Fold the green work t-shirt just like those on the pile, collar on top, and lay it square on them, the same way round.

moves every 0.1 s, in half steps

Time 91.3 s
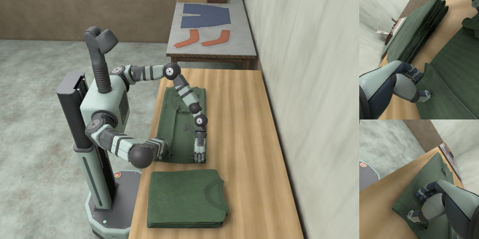C542 R471793501501600501507499600036t512512604i517562606m503561605r489559603e461702421 L519793495500600500507500600035t513486605i518438606m503439605r489441603e488702563

Rt500505500i500494500m500495500r500494500 Lt500495500i500506500m500504500r500506500
Rt500505500i500494500m500495500r500494500 Lt500495500i500506500m500504500r500506500
Rt500506500i500493500m500495500r500494500 Lt500494500i500506500m500504501r500506500
Ri500493500m500495500r500494500 Lt500494500i500506500m500504501r500506500
Rt500506500i500493499m500495500r500494500 Lt500494499i500507499m500505500r500506499
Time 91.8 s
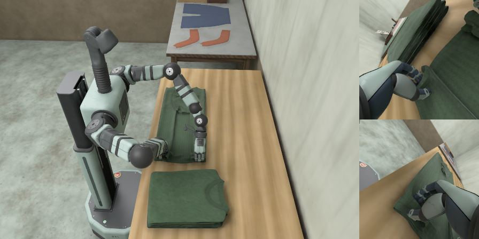C542 R471792501501600501507499600026t512516605i518554606m503554605r489550603e461702421 L519793495500600500507500600023t512481605i518445606m503445606r489450603e488702563

Rt500506500i500492499m500495500r500494499 Lt500493500i500507500m500506500r500507499
Rt501507500i500492499m500495500r500494499 Lt500494500i500506500m500505500r500506500
Rt501508500m500495500r500494500 Lt500494500i500506500m500505500r500505500
Rt501508500i500494500m500495500r500495500 Lt500493500i500508500m500505500r501506500
Rt501504500i500494500m500494500r500495500 Lt500492499i500508499m500506500r501506499
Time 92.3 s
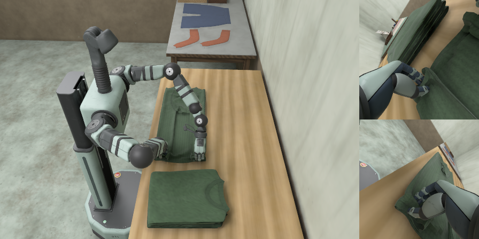C542 R471792501501600500507500600016t512519605i518547606m503548606r489541602e461702421 L519793494500600499507501600011t512475605i518452607m503453606r489458603e488702563

Ri500493499m500494500 Lt500492499i500509498m500506500
Ri500492498m500494500 L498506506t500494499i500504498m500506499
Rt500503499i500493498m500493499 Lt500496499m500506499
Rt500506499i500497499 Lt500494499i499504499m500503499r500502500
Rt502521495i499492497m501495497 Lt502481494i499511496m501504497
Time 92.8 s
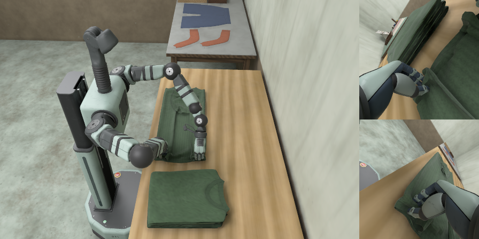C542 R471792501501600501507499600010t512519605i518540605m503542606r489539602e461702422 L519793495500600500508500600007t512475606i518454606m503457606r490461602e487702563

Rt503533488i498486493m501492495 Lt504469487i498519492m501508495
Rt505540481i497481489m502490493 Lt505462480i498523489m501511494
Rt505537482i497480489 Li497522489
Rm502491495
Rt506536482 Lt505464481m501511494
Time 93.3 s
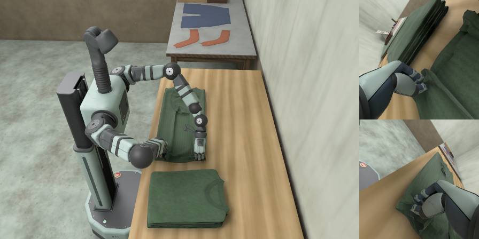C542 R471793501500600501507499600003t512525604i518541605m504541605r489540603e461702421 L519793495500600500508500600002t512471605i518456606m503457606r489460603e487702563

Rt506537482i497479488m502489495 Li497523489
hold
Rm499489494 Lt505463480i497523488m502512494
Rm501488494 Li497523488m503512494
hold
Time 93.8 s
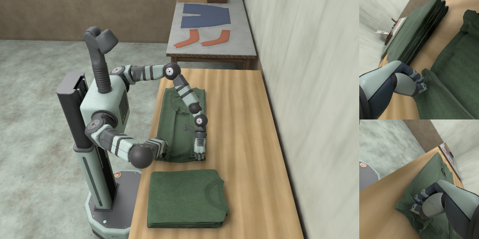C542 R471793501501600501507499600002t512526605i518541605m503540605r489540603e461702421 L519793495500600500508500600001t513471605i518457606m503458606r489460603e487702563

hold
R498496499497500501500t506538481 L499494504
R498482499 L499480504
R497468501497500501500 L499466504498500499500
R497458501 L497456501496500499500
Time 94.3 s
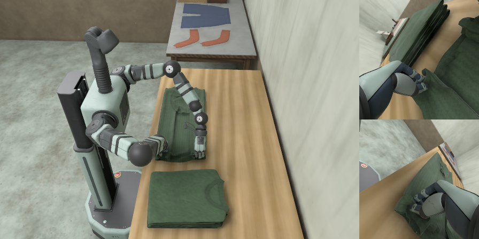C542 R471788501500600499507501600002t512526605i518541605m502540606r489540603e460699422 L519788495500600499507501600001t512471605i518457606m502458606r489460603e487699564

R497454503496500500500 L497454503496500500500
R497456503 L497456503
R499462502 L499460502497500501500
R499470502498500499500 L499470502
R497482501 L497482501498500499500
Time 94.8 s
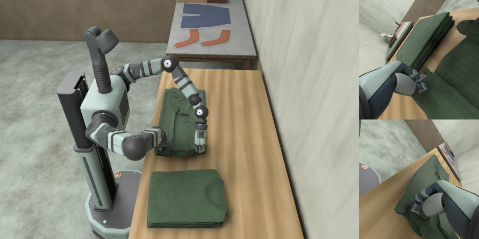C542 R471779501500600497507503600002t512526605i518541605m502540606r489540603e456691422 L519779495500600497508503600001t512471605i518457606m502458606r489460603e485693567

hold
hold
hold
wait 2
R501500503
hold
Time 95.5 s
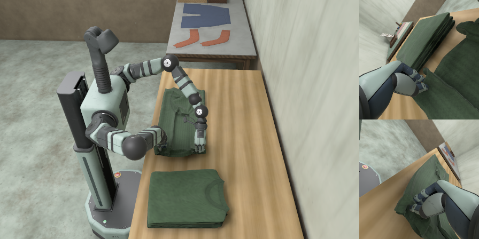C542 R471778501500600497507503600002t512526605i518541605m502540606r489540603e456690422 L519778495500600497507503600001t512471605i518457606m502458606r489460603e485692567

hold
hold
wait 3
R497484503498500499500e496496499 L499484502
R497470503497500501500 L499470502498500499500
R499458504497500501500 L499458504496500500500
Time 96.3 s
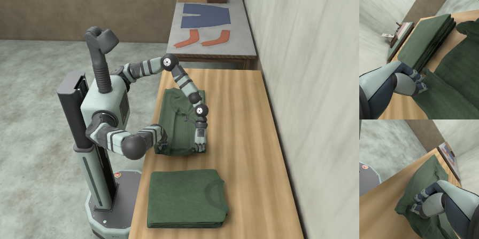C542 R471776501500600496507504600002t512526605i518541605m502540606r489540603e455689422 L519775495500600496507504600001t512471605i518457606m502458606r489460603e484690568

R499454504496500500500 L496454505496500500500
R498448506496500500500 L498446506496500500500
R498442506496500500500 L498442506496500500500
R498438506496500500500 L498438506496500500500
R498436506496500500500 L498436506496500500500
